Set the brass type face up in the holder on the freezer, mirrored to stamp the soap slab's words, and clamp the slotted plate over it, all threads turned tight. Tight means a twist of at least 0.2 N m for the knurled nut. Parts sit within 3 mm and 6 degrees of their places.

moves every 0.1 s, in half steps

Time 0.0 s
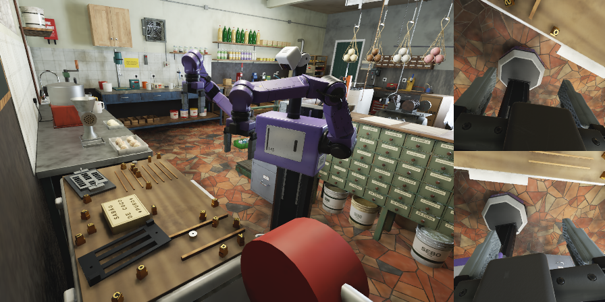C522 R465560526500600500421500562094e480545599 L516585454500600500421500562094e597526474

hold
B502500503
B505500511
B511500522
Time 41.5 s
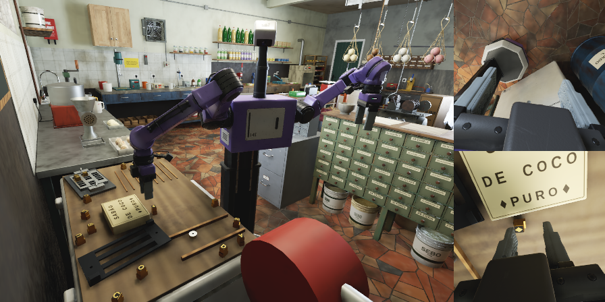C522 R434623440499600500445499584040e503523456 L641562484500600500484500401094e660520565

R529534481500514497500
R511530492
R503520498
hold
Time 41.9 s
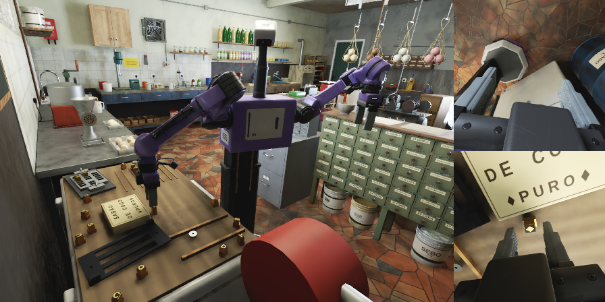C522 R437628438500600501451500587040e504525454 L641562484500600500484500401094e660520565

hold
hold
R501510502498500501494
R500520500498502501488
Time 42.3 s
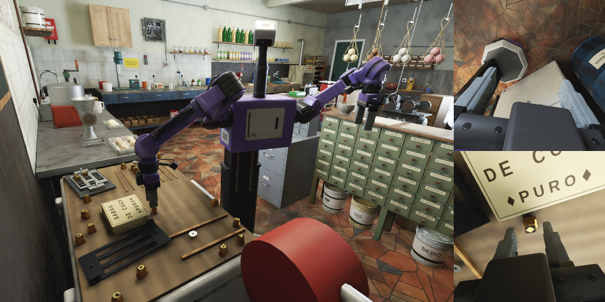C522 R437628438500600500451500587040e504525454 L641562484500600500484500401094e660520565

R501530502
R500532500500500500500
R500528500
R500524500e495516489
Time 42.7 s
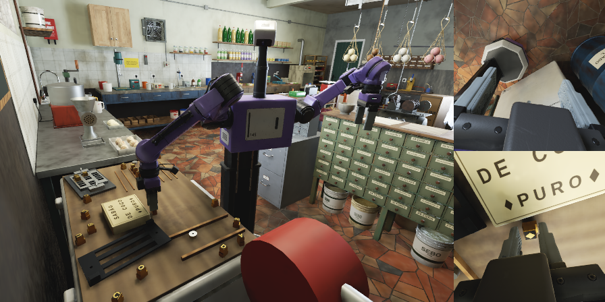C522 R437633438500600500451500587028e502527453 L641562484500600500484500401094e660520565

R500516500
hold
R500504500
hold
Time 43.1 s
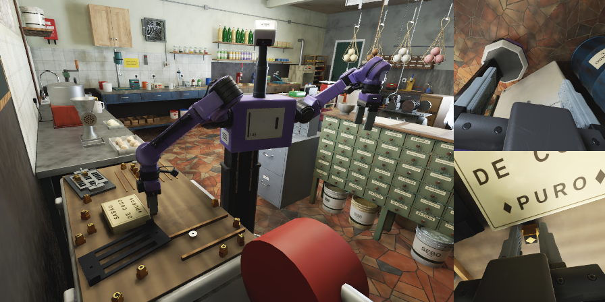C522 R437635438500600500451500587028e502529452 L641562484500600500484500401094e660520565

R500500500500500500472
hold
R500500500
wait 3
R500476500
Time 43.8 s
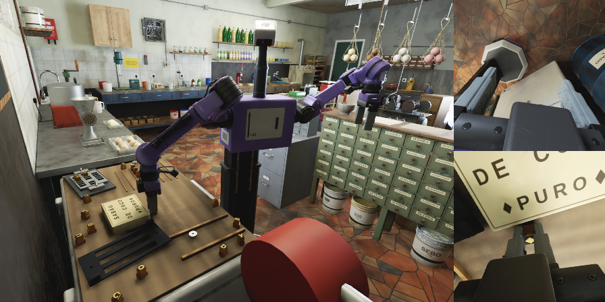C522 R437635438500600500451500587017e502529452 L641562484500600500484500401094e660520565

R494450502500502500500
R469430508500508500500
R436428517500516500500e468478506
R391448528500530500500e427496489
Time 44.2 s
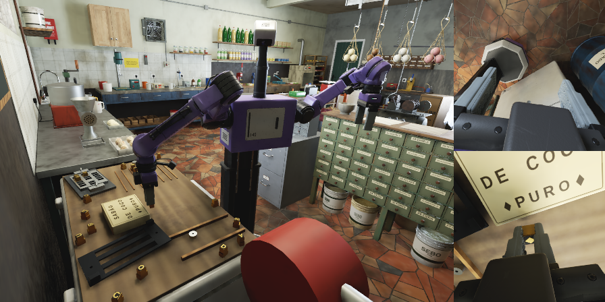C522 R435628439500600500453500588017e501524454 L641562484500600500484500401094e660520565

R359472534500542500500e395514478
R337492538500554500500e369524477
R331498540500562500500e359532484
R329500541501566502500e356538497
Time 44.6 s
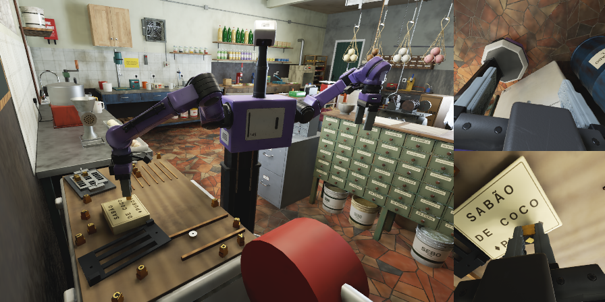C522 R413623444501600500475500597017e482527451 L641562484500600500484500401094e660520565

R330498543501570502500e357542508
R330500543500572503500e357548521
R330500543500572503500e358552533
R329502541500568503500e358558547
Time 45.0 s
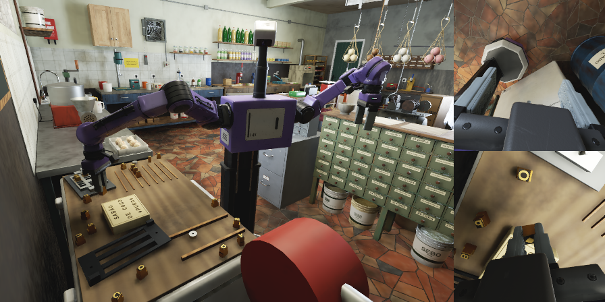C522 R382623451501600500518500598017e459534453 L641562484500600500484499401094e660521565

R332500542500562503500e359564561
R345500539498552501500
R363500534498542501500
R393500527498530501500
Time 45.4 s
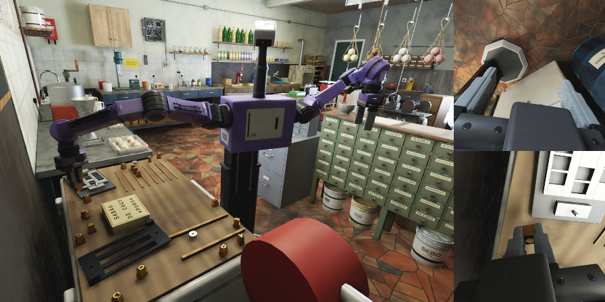C522 R356623457501600501548499588017e436545464 L641562484500600500484500401094e660521565

R421500518500520503500
R454498509
R477498502
R493498500498502501500
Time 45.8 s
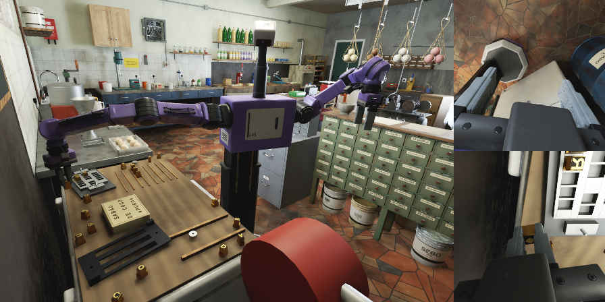C522 R346623460501600501555499583017e427551473 L641561484500600500484500401094e660521565

R499498498
hold
hold
B500500495
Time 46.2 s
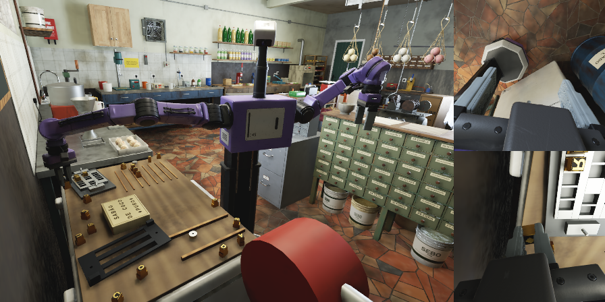C522 R346623460500600500556500583017e427551473 L641562484500600500484500401094e660520565

B500500481
R500500503 L500500500 B500500462
L497500500 B500500448
R496502505 B500500446
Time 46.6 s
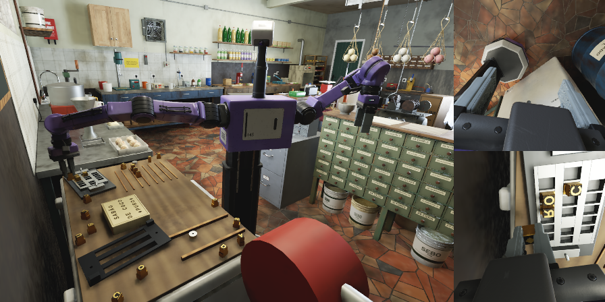C522 R337623482500600500565500576017e421551483 L633562473500600500473500404094e661521554

B500500456
R500498500 B500500475
R503496498
R505494494 L507502500
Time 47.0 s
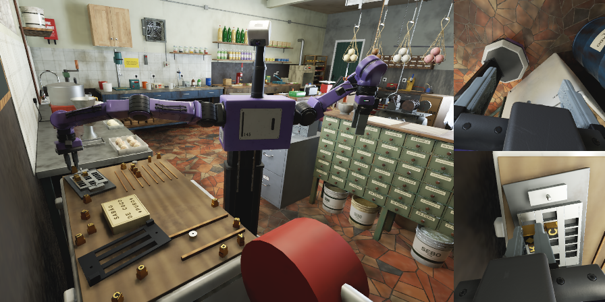C522 R332623495500600500570500572017e415551494 L627561467500600500467500406094e660520543

hold
hold
L498498501
hold
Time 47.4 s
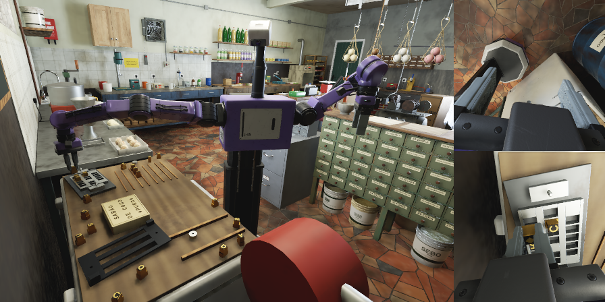C522 R333623494500600500569500572017e415551493 L627562467500600500467500406094e661520543

hold
hold
R501488502
R501482502
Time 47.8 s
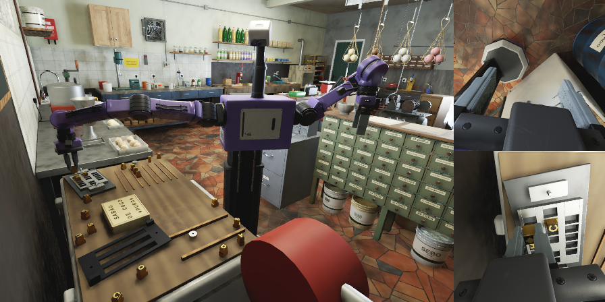C522 R333622494500600500569500572017e415551493 L628562467500600500467500406094e660520543

R501490502
R501506502
R501512502
hold
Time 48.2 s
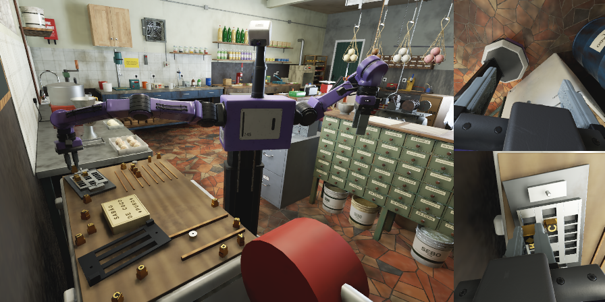C522 R333623494500600500569500572017e415551493 L628562467500600500467500406094e660520543

hold
hold
hold
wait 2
R500510500
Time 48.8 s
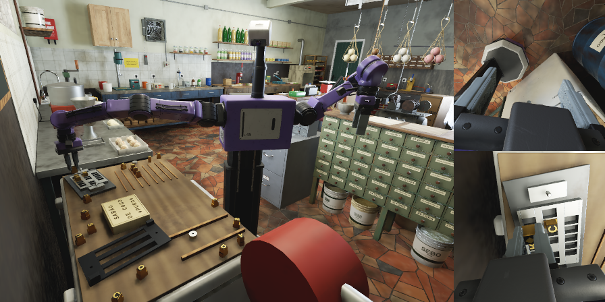C522 R333623494500600500569500572017e415551493 L627562467500600500467500406094e660520543

R500520497
R499528498501500502500
R500530500
R500530500
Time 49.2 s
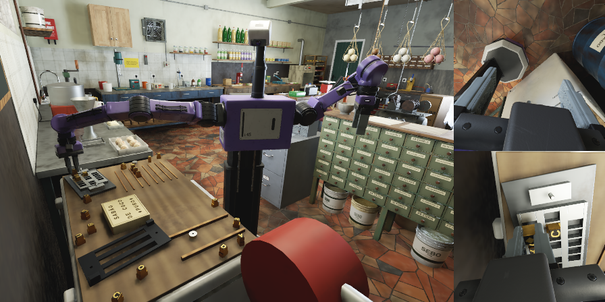C522 R333627494500600500569500572017e415553493 L627562467500600500467500406094e660520543

R501528502
R500524500
R500518500
R500512500
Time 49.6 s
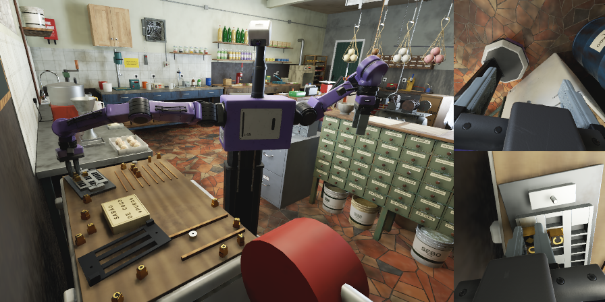C522 R333631494500600500569500572017e415554494 L627562467500600500467500406094e661520543

R500508500500500500510
hold
hold
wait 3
R500476500
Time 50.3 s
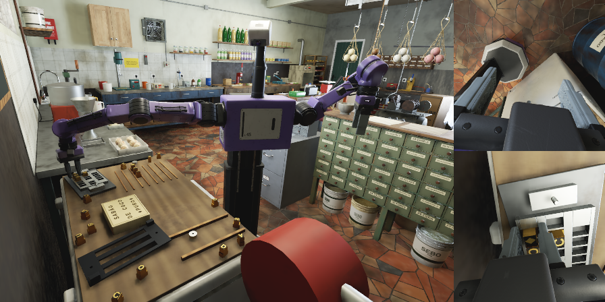C522 R333632494500600500569500572027e414555494 L627562467500600500467500406094e660520543

R506454495
R523438468
R548438437500502500500
R570454403e566444414
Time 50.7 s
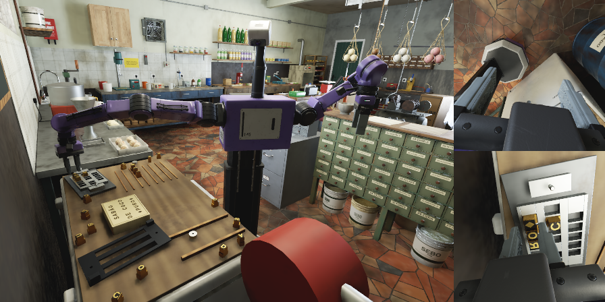C522 R335626492499600500569500572027e418549489 L627561467500600500467500406094e660520543

R587472382500504500513e578450408
R596490370e585462410
R598498366e585468420
R600500367500502497500e584478428
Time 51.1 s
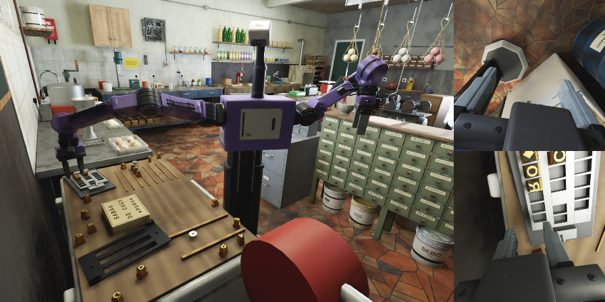C522 R350621470499600500571501571040e431542474 L628562467500600500467500406094e660520543

R600500367500504497500e583484437
R600500367e581488445
R600500367499504498500e579492452
R598500366e575496460
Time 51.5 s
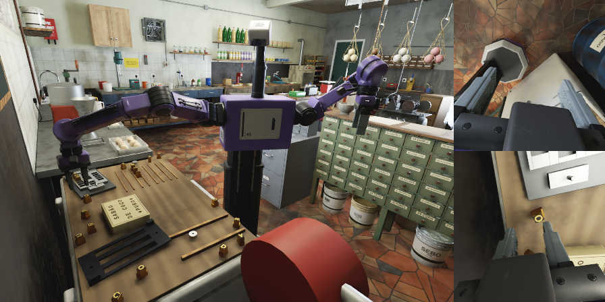C522 R366621449499600500572500569040e445539465 L628562467500600500467500406094e661520543

R598500366499502498500e570502463
R598500366500502500500e563506468
R597502369500504500500e559512472
R590506376e548516477
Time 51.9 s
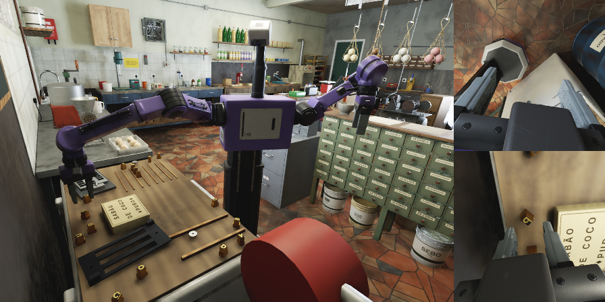C522 R382621427499600500573500568040e456540459 L627562467500600500467500406094e661520543

R583514390e537524480
R563522417e523526483
R541530445e513528488
R521532472499500498500
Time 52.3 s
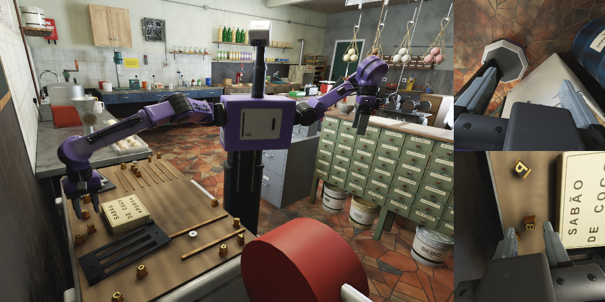C522 R394624412499600501574500568040e461544456 L628562467500600500467500406094e660520543

R509532488
hold
hold
hold
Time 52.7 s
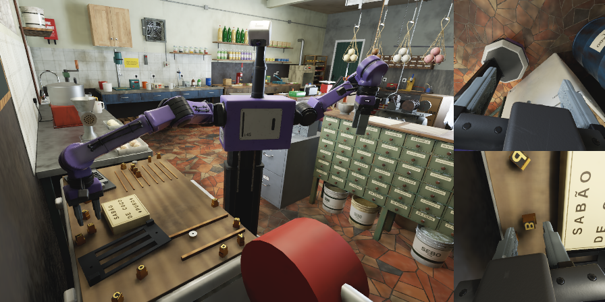C522 R395628410500600500574500568040e461546455 L627562467500600500467500406094e660520543

R500500500
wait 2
R498510501500500500494
R497520502500502500488
R497530502
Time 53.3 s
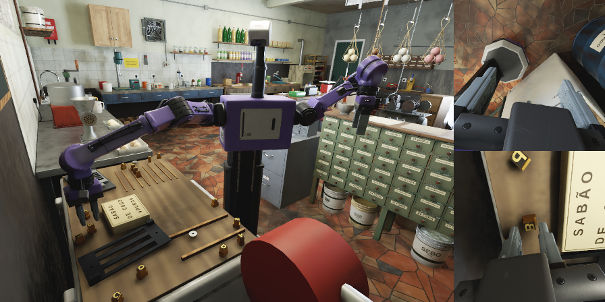C522 R395629410500600500574500567028e460547455 L628562467500600500467500406094e660520543

R498534501
R500532500
R501526502
R500516500
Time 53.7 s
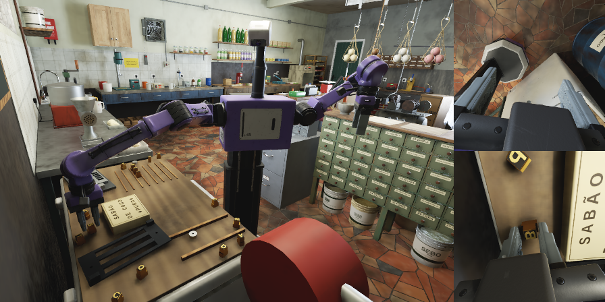C522 R395634410500600500574500567028e459550455 L627562467500600500467500406094e660520543

hold
hold
hold
R500500500500500500472
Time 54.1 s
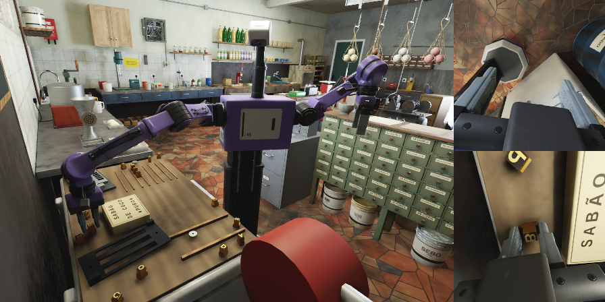C522 R395635410500600500574500567028e459551455 L628562467500600500467500406094e660520543

hold
hold
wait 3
R501478502
R500452503
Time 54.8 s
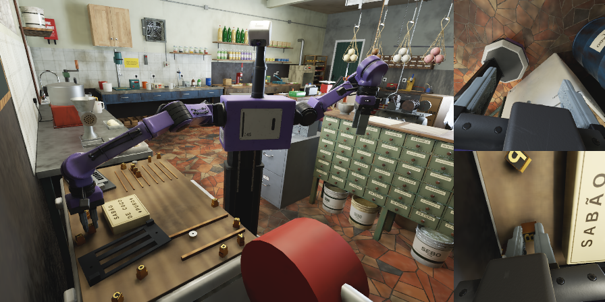C522 R395635410500600500574500567017e459550455 L628562467500600500467500406094e660520543

R495416514e513450508
R487394532e514438512
R471402569500498500500
R454424606
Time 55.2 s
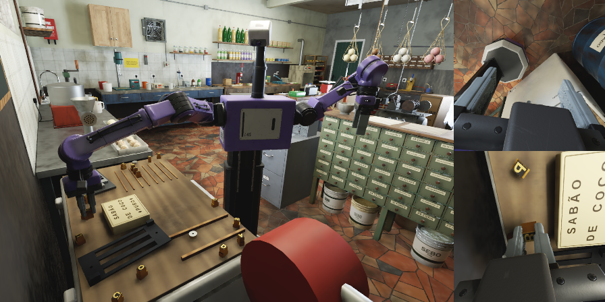C522 R393621414500600500574500567017e461541457 L628562467500600500467500406094e660520543

R442456637500496500500e489446523
R436478649e481458524
R434492653502496499500e471470524
R434498653e459478525
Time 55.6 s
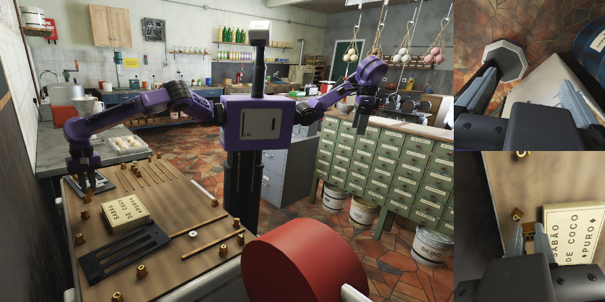C522 R384615434500600499573501568017e459533461 L627562467500600500467500406094e660520543

R435500655503496500500e453482527
R435500655501496502500e448486531
R435500655e442490535
R437498653500496500500e437496539
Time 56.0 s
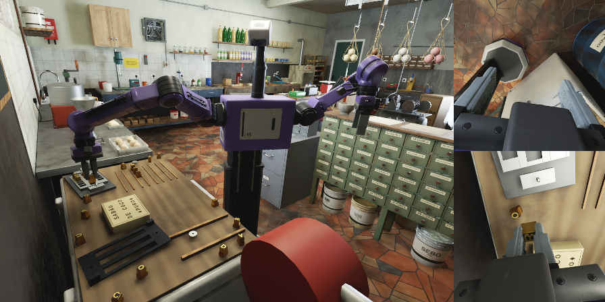C522 R372615462500600500571500570017e450530466 L628562467500600500467500406094e661520543

R435500652e430502544
R437502651500496500500e427506546
R440510641
R447518624
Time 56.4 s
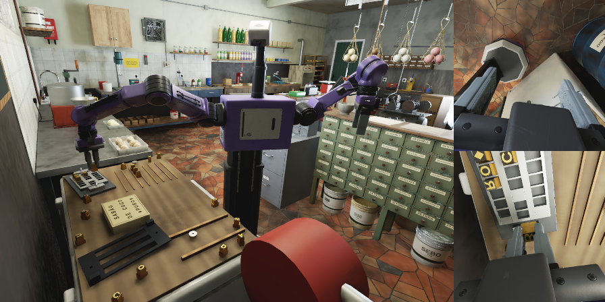C522 R361615486500600499570500571017e439531473 L627561467500600500467500406094e661520543

R462528590
R476534555
R489534525
R496530508
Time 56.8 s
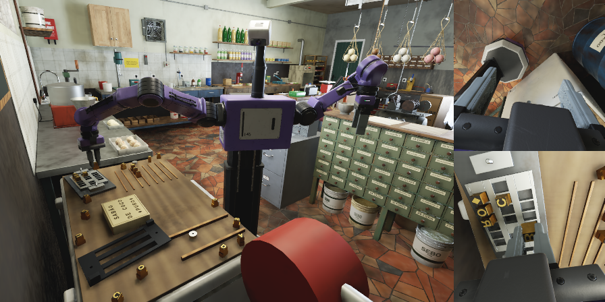C522 R356620498500600499570500572017e431534478 L627561467500600500467500406094e661520543

R501520502
hold
hold
hold
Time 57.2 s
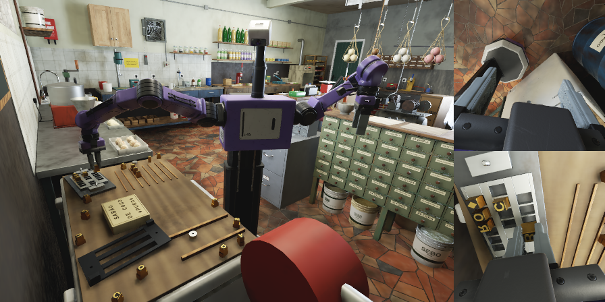C522 R356623498500600500570500572017e431535478 L627562467500600500467500406094e661520543

hold
R500508497
R500518497
R500528497
R500532500
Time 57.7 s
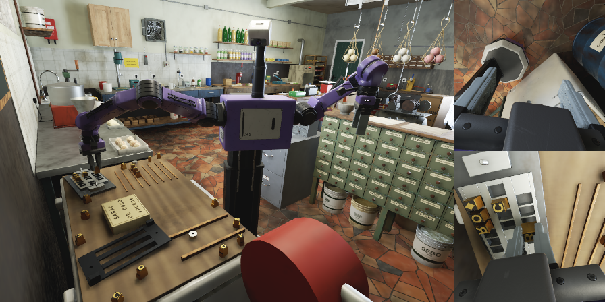C522 R356625498500600500570500572017e430536478 L628562467500600500467500406094e661520543

R500530500
R500528500e495520496
R500524500e495518496
R500518500
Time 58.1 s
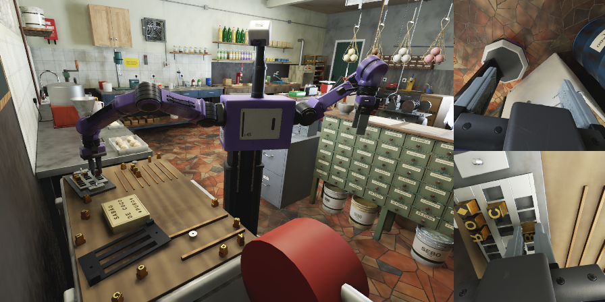C522 R356630498500600500570500572017e429538478 L627562467500600500467500406094e661520543

R500510500
R500506500500498500510
hold
hold
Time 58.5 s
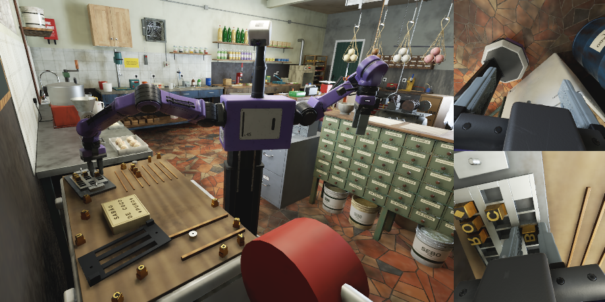C522 R356632498500600500569500572027e429539478 L627562467500600500467500406094e661520543

hold
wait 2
R500478500
R504458495
R510440466500498500500
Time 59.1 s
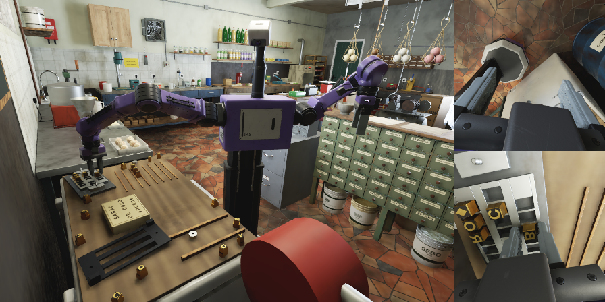C522 R356630498500600500569500572027e429538478 L627562467500600500467500406094e661520543

R519440431500494500513
R531454393502488499500
R536472367502484499500e555488457
R540490352500482500500e556500454
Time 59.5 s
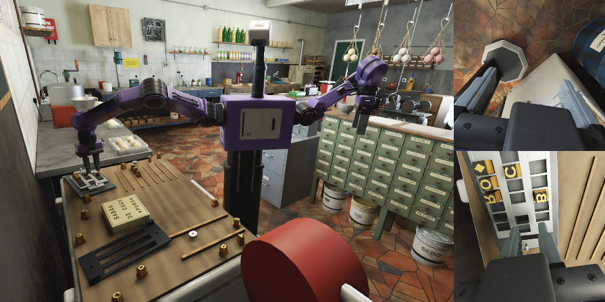C522 R360621484500600500565500576038e437533473 L628562467500600500467500406094e661520543

R541500350500480500500e551506458
R538508360500482500500e541512465
R533514379500486500500e529518471
R524524411500490500500
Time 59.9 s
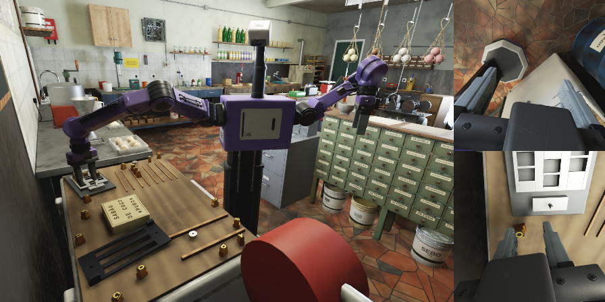C522 R366622461500600501557500582040e444535467 L628562467500600500467500406094e660520543

R516530441
R509532471
R503530488
hold
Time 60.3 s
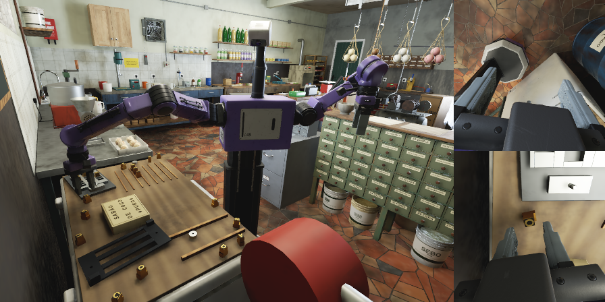C522 R368626453500600501555499583040e445539465 L627562467500600500467500406094e660521543

R500510500
hold
hold
R500500500
hold
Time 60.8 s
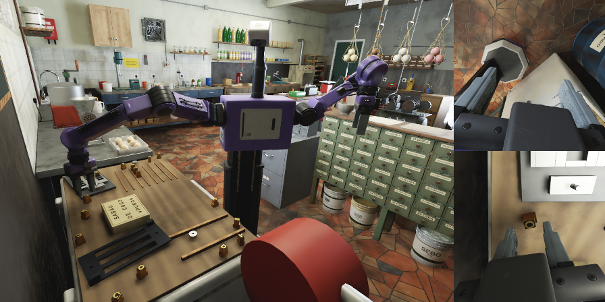C522 R368628453500600501555500583040e444539465 L628562467500600500467500406094e660521543

R501504502500498500494
R501514502500494500500
R501524502500494500494
R501532502
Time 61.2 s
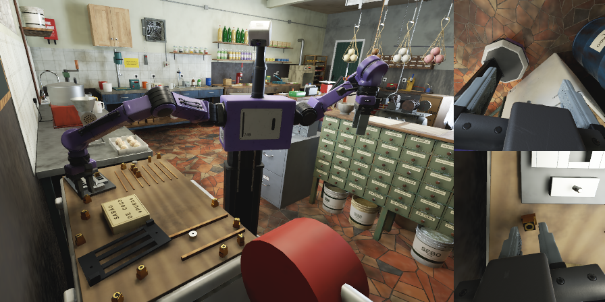C522 R369631453500600500553500585028e444540465 L628562467500600500467500406094e660521543

R501532502
R501526502
R500518500
R502512499
